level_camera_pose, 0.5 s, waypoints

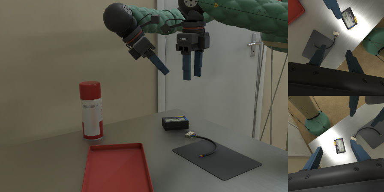R 54 172 968, 64 76 9, 14 0 -99, 74. L 139 178 890, 0 100 0, 61 0 80, 54. Camera 1226, -1 26 97, 100 2 0
R513543492564576509514500401074 L535544472500600500561500580054

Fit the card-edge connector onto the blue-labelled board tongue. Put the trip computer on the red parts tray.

R513575492 L535576472500600500560500580054
